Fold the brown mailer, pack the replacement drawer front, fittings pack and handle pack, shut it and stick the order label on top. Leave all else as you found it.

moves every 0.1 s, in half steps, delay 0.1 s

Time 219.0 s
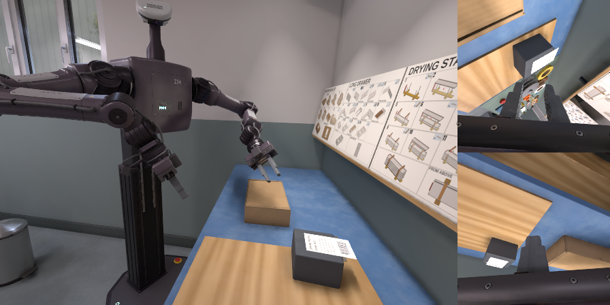C512 R473566393553585504473513595000e370499365 L544561421532556423574435483030e532509555

B500500421
B500500423
B500500426
B500500430
B500500436
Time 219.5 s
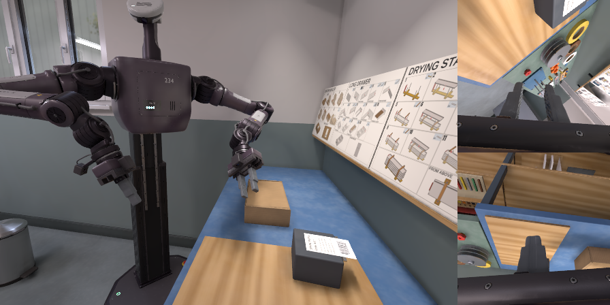C512 R443566382551585488502513599000e336499386 L520561388508556417566435462030e547509519

B500500442
B500500449
B500500456
B500500464
B500500473
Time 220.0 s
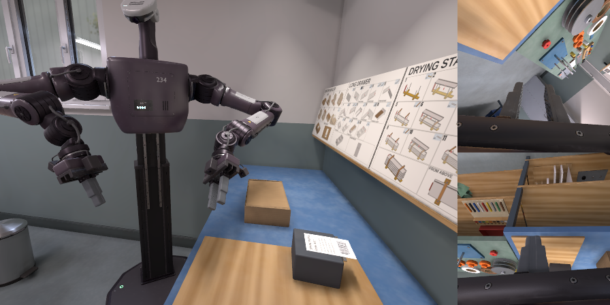C512 R422566380548585478522513597000e316499406 L498561370491556417557435450030e550509491

B500500482
B500500491
hold
hold
hold
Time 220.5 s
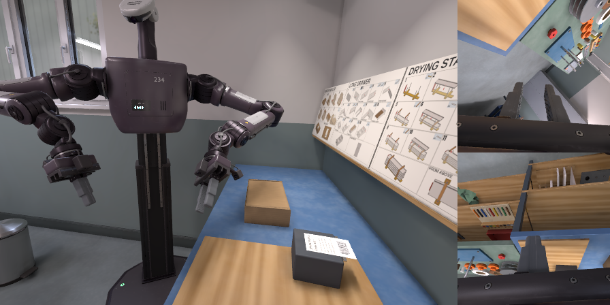C512 R417566380547585476526513596000e311499413 L492561367487556418555435447030e550509483

hold
L547504517495506493500
L595512531492510484500
L615514539489512483500
L614512537489512483500
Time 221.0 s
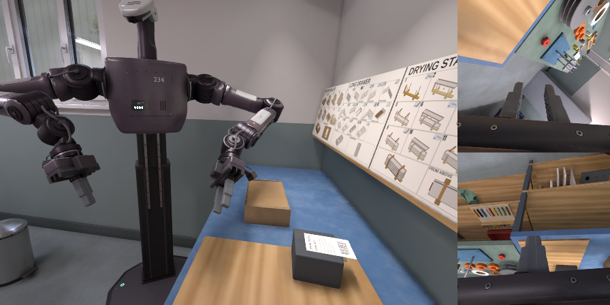C512 R417566380547585476526513596000e311499413 L505563371487553416547429447030e552505491

L613514535489512483500
L611514534489512483500
L609514534489512483500
L609514534491512482500
L611512536491512482500
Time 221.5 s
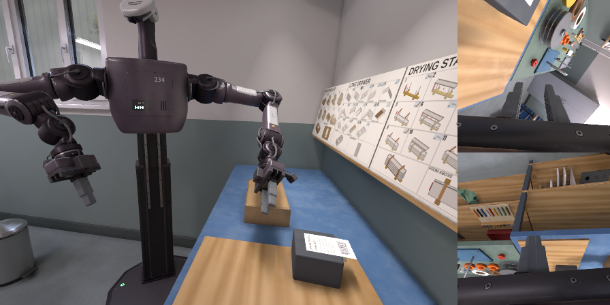C512 R417566380547585476526513596000e311499413 L536567380486547413528418451030e553495505

L611512536489510481500
L609514534489510483500
L609514534489512483500
L609512534489512483500
L607512535491512482500
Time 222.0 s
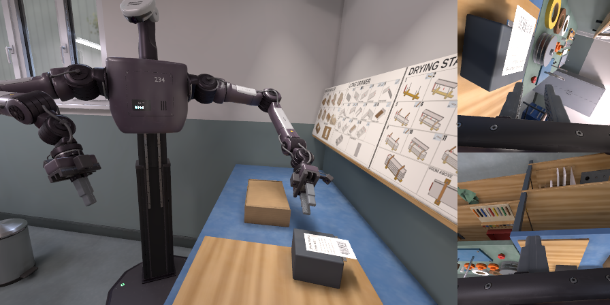C512 R417566380547585476526513596000e311499413 L568571389483541410508410457030e552494508

L607512535491512482500
L599512532489510483500e499534464
L559508521494506489500e500524470
L518500508
hold
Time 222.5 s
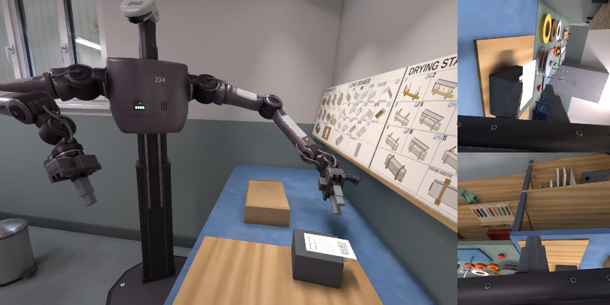C512 R417566380547585476526513596000e311499413 L591574397480537409492407464030e552501501

L496496500
L497502499498498501500
L498526490490498502500
L499550479482500503500
L495554468476500505500
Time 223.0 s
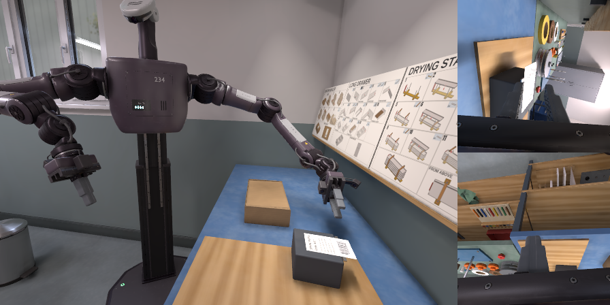C512 R417566380547585476526513596000e311499413 L591578395480533408493405468030e551505499

L492546460474500505500
L487530460480500503500
L486514456490498502500
L489500453494498502500
L489498453
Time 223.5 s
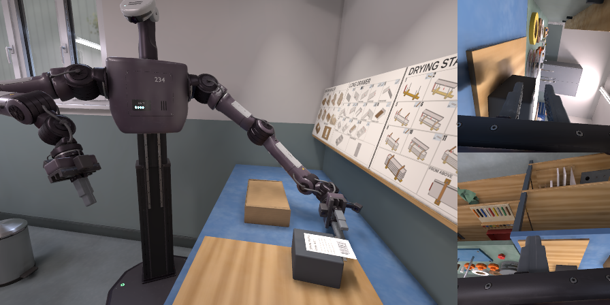C512 R417566380547585476526513596000e311499413 L589587384479516403497401484030e540528480

L489500453497500499500e480504446
L488498455497500499500e479500444
L490496472e482500458
L494496489500500500485e493496481
L498492501e504496505
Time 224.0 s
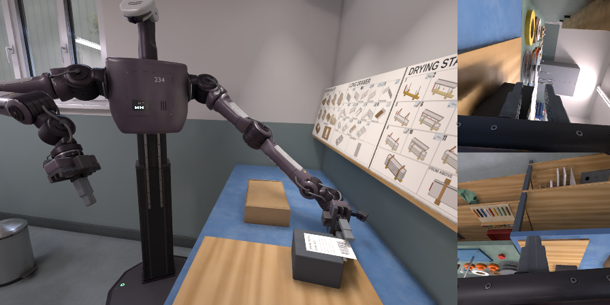C512 R417566380547585476526513596000e311499413 L586588373479514403497401487030e534529466

L498488505e511496519
Le508498516
L497494503
L496496501
L496496501500500500485
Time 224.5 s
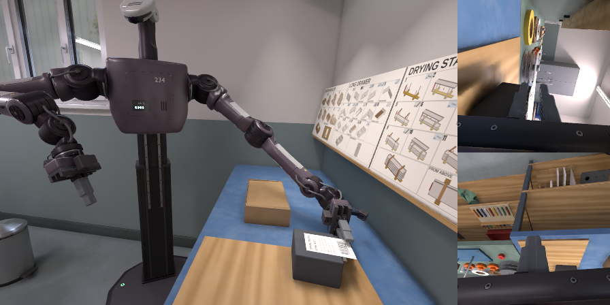C512 R417566380547585476526513596000e311499413 L587587373479514403497401487015e536529469

hold
hold
hold
hold
hold
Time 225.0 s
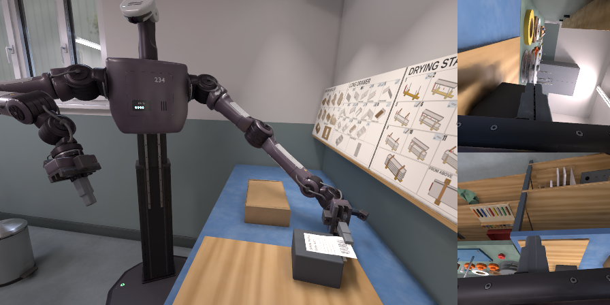C512 R417566380547585476526513596000e311499413 L586587373479514403497401487000e536529469

L499468509499498498500e526484546
L500440517499496498500e549462586
L500430523500496500500
L484444521497490497500
L462460518495482493500
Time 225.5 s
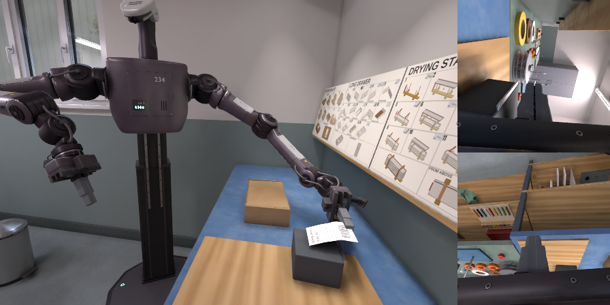C512 R417566380547585476526513596000e311499413 L587575376482514403497401487000e545521483

L447468519495478493500
L436470517493476494500
L412474511493476492500
L393480505495478491500
L386484502495480493500
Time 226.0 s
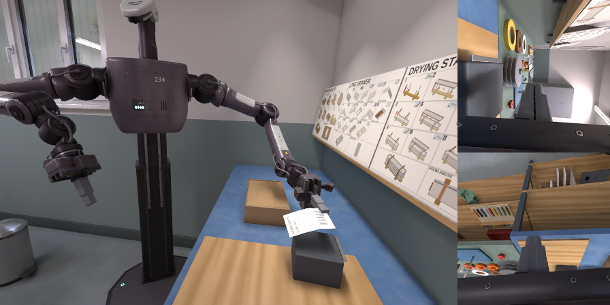C512 R417566380547585476526513596000e311499413 L569568380505509401492401490000e549510502

L384486498496482495500
L383490494496484495500
L385492494496484495500e483546478
L385492494496486495500
L386492491496488495500
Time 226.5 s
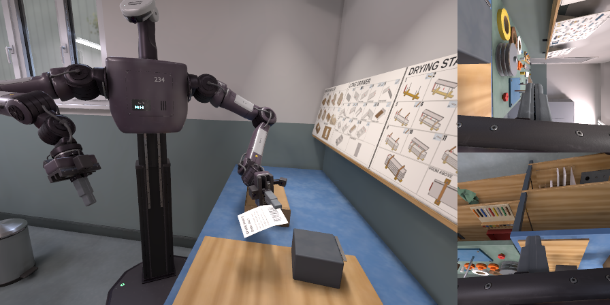C512 R417566380547585476526513596000e312499413 L537565379522506403489401492000e547515503

L384496492497488497500
L383494490497488497500
L383496490496488495500
L385496489496488495500e421582448
L384496487497490497500e404580459
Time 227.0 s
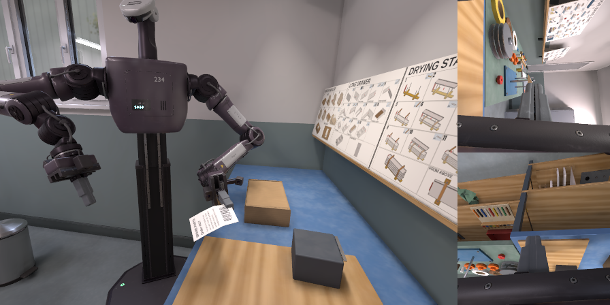C512 R417566380547585476526513596000e312499413 L505564376533502406486401493000e533537493

L384496487497490497500e375582485
L385498489497490497500e352576504
L404496493497492497500e375550502
L450498497e435520496
hold
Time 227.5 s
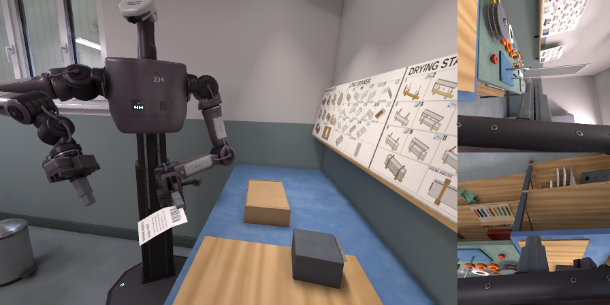C512 R416566380547585476526513596000e312499413 L476564373541499409484402494000e500556489

L505500502
L503498503
B500500501
L499498503500500500500 B500500507
B500500516
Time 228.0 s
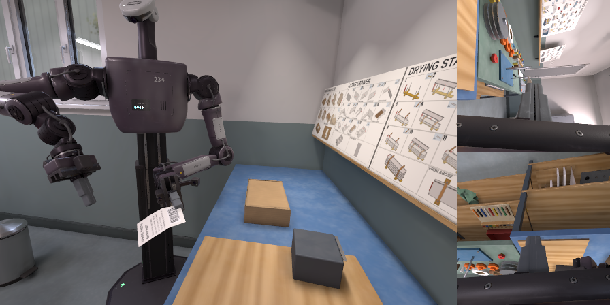C512 R417566380547585476526513596000e312499413 L477564373541499409484402494000e498557489

B500500526
B500500534
B500500543
B500500551
L499498503 B500500558
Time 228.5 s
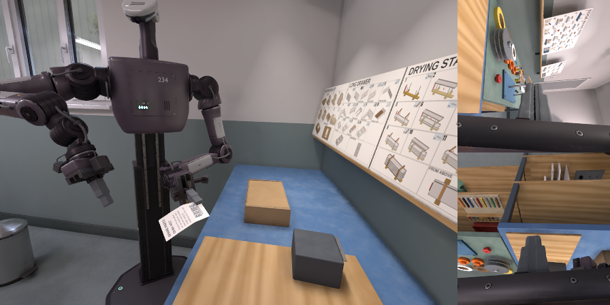C512 R431566380550585482514513598000e320499401 L491564381552499415485402492000e498557497

B500500564
B499500569
B499500573
B500500576
B500500579
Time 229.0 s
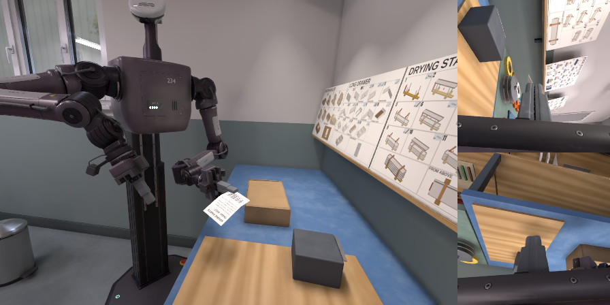C512 R458566387553585496488513598000e345499379 L516564403572499431487402488000e493557516

B500500580
B500499580
B500499579
B500500575
B500500571
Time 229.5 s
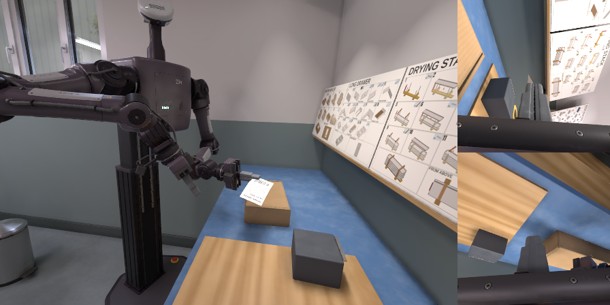C512 R486566402551585512459513590000e381499361 L537564435590499456492402485000e480557537

B499500567
B499500562
B500500556
B500500548
B500500540
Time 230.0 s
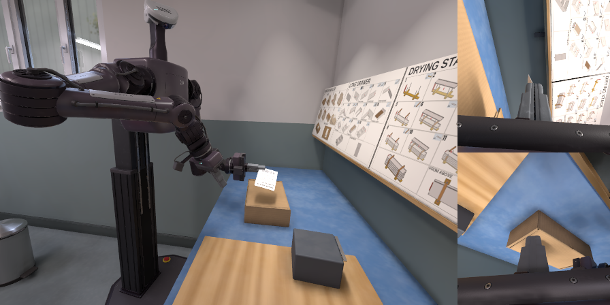C512 R505566421547585523439513578000e413499355 L546564464598499479495402483000e466557550

B500500532
B500500523
B500500513
hold
hold
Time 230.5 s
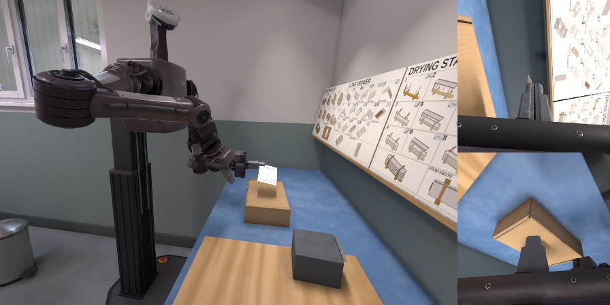C512 R510566429545585528432513572000e428499355 L547564476599499488497402483000e459557555

R539508518497476497500 L489514504e482504496 B500500500
R578518533496452495500 L479530508e464506496
R596520539496444495500 L477540508e469504497
R593520538493442494500 L477538508
R589520538493442494500 L475536507
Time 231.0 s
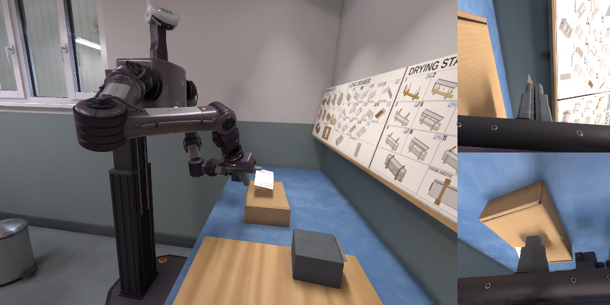C512 R527570435536585539412517544000e441511360 L543571477599499488497402483000e454558554

R581518534495448493500 L475532507e476502494
R548508521496468495500 L485520506e480502492
R514500508
L496498501
hold
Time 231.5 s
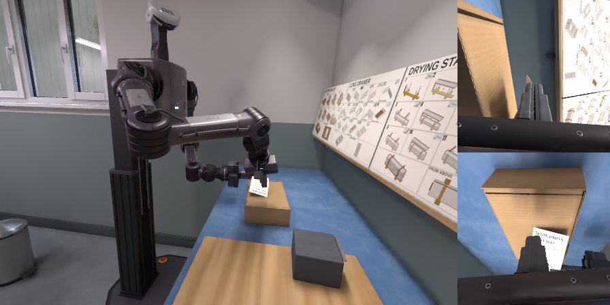C512 R541574440525585546403521514000e461517370 L540576478599499488497402483000e449558554

hold
R501500502500500500500
L503500503
hold
R496498501
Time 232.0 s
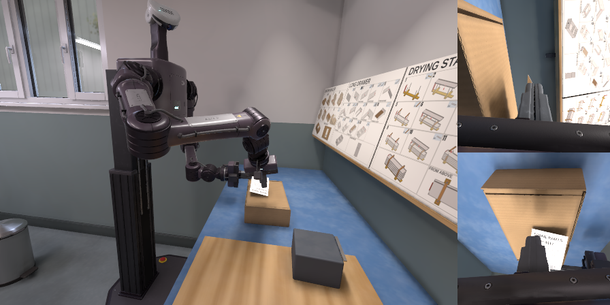C512 R541574440525585546403521515000e461517370 L540577478599499488497402483000e449558554

hold
hold
hold
R510498520 L513498500500498500500
R518498538 L525498497
R524500547 L528500496500498500500
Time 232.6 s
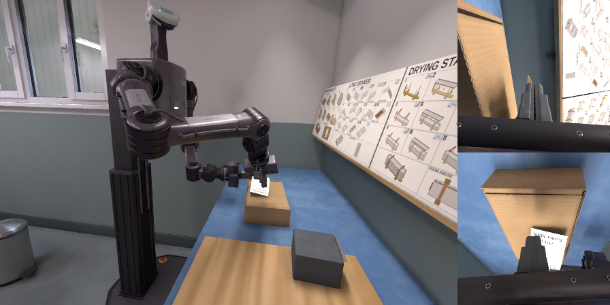C512 R542574441525585546403521515000e462517371 L541576478599499489497402483000e450558553

R523500545500498500500 L526504497503498501500
R520498544 L520510497504498500500
R520500542 L510520498506500500500
R515508535 L502524499506500498500
R511518524500498500500 L500524500504500499500
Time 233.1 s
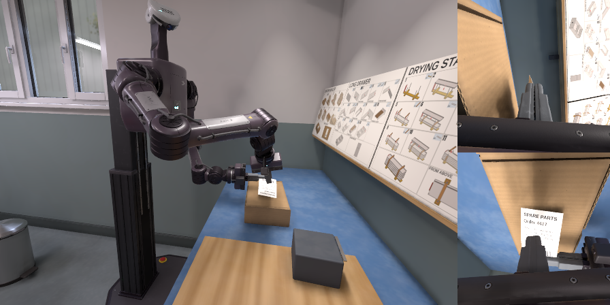C512 R548574453525585547403521514000e471519379 L548579476600500490498402479000e453559549

R504526511 L498524501
R500532504 L498520501500500500526
R497528503
R496522501 L498498501
R498520501 L499490503
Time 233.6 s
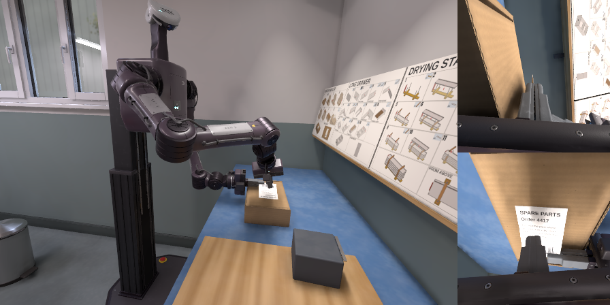C512 R550581456524585547403520513000e472522382 L548585476600499490497403478000e452559546

R498520501 L499488503
R498520501 L498490501
R498522501
R498522501
R498520501
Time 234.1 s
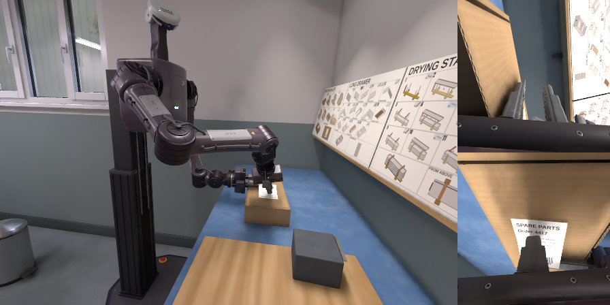C512 R550587456524585547403520513000e471524383 L548583476600499490497403478026e452559547

R499512503
L498498507
L497494527
L493490545
L482486549
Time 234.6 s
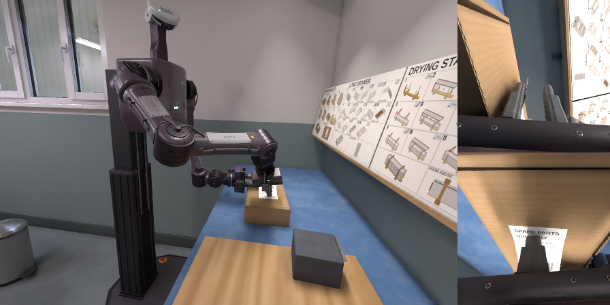C512 R550590456524585547403521513000e471525383 L548582478600499490497403478026e452558549

L471482543
L458484531
L449484519
L446486509e455496512
R500504504 L448486511499500503500e447494511
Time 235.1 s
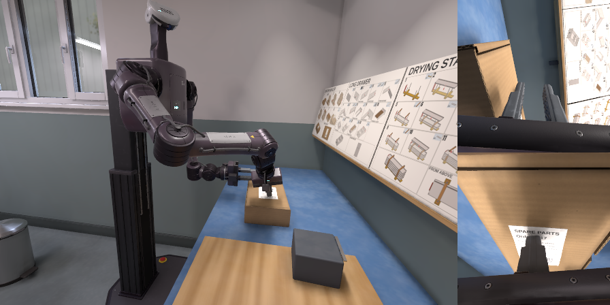C512 R550590456524585547403521513000e471525383 L538578488599500490497403478026e447556561

R499492515 L459486534489504517500e459478551
R502482529 L472484564480510531500
R503496537 L475482577473512538500
R502516533 L473482578474512539500
R500516517 L473482572476512539500
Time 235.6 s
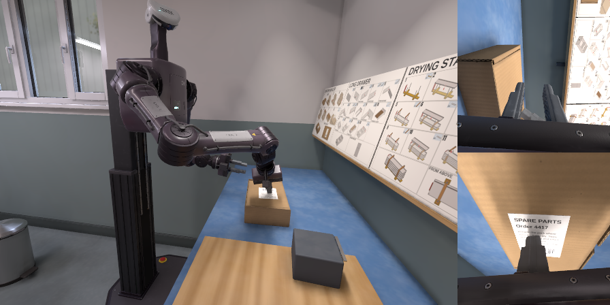C512 R551588461524585547403520513000e473525386 L528574499597518483516402490026e438547580

R498506505 L474482567475510537500
R498498507 L478484561478510534500e544368601
R499488515 L480486556481508530500e548358583
R499484522 L481486547484508527500e560358559
R500500523 L486490526491506516500e545406530
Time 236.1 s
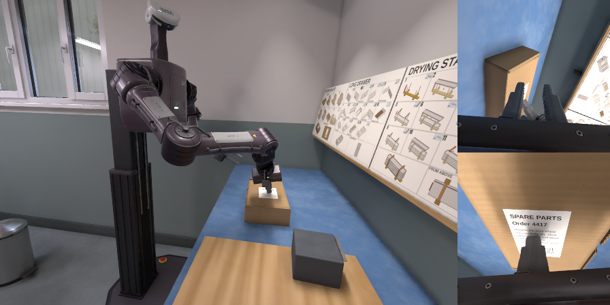C512 R551589465524585547403520513000e475526388 L522570518584544467548413507026e447514609

R500518523
R499516513 L497498499
R495506504
R496494512
R498484524
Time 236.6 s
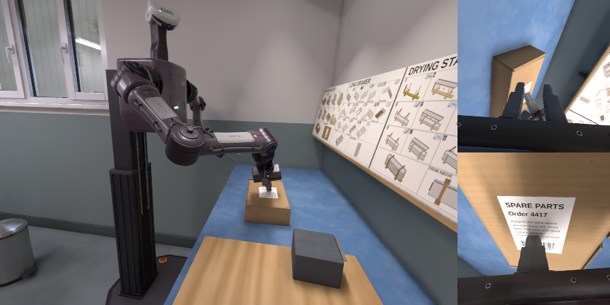C512 R552590469525585547403521513000e477526391 L520569521579548463555417509026e453501613

R501496532
R502514527
R499516513
hold
hold
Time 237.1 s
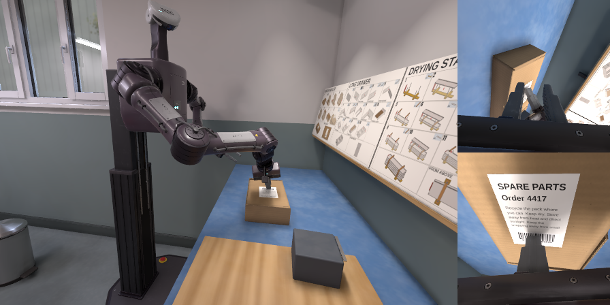C512 R553590476524585547403521513000e479527395 L521569521580548463555417509026e453502613

hold
hold
hold
L497498497
hold
L497498497
